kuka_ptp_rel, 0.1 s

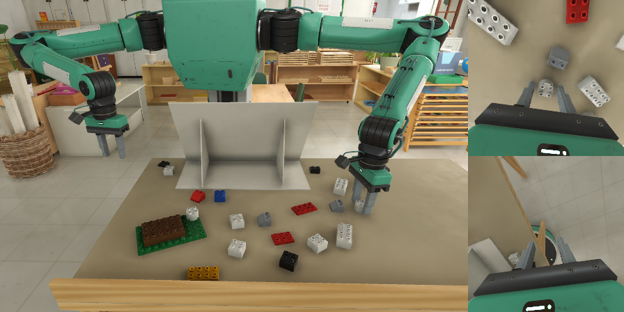R joints 80 53 -99 124 -104 80 70, 451 -218 848, -1 0 -100, 4 -100 0, 46. L joints 77 85 -109 110 77 -60 -40, 414 514 761, 0 0 -100, -93 -37 0, 46. Torso joints 616. Base. Camera 1081 336 1211, -86 -23 -45, -25 97 -1

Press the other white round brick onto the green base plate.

L: GRIP(18.9)
